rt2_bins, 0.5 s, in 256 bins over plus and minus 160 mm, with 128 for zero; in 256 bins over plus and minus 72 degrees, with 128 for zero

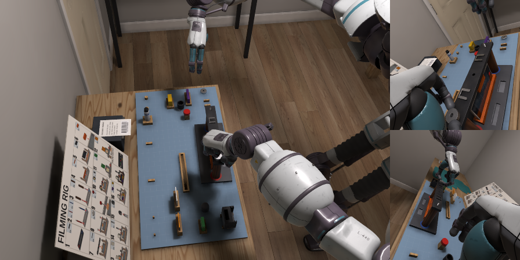R 666 -296 185, 6 20 -98, 28 94 21, 48, tips 21 24 153, 33 93 155, 9 93 155. L 653 103 133, -1 -1 -100, -70 72 0, 10, tips 24 -36 133, 26 -77 135, 9 -56 78. Base. Camera 828 760 1167, -9 -60 -79, -99 13 1

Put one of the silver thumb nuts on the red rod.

0 128 128 128 128 128 128 151 128 128 128 128 128 128 128 128 128 128 126 128 128 127 63 255 128 128 128 128 128 128 128 128 128 128 128 128
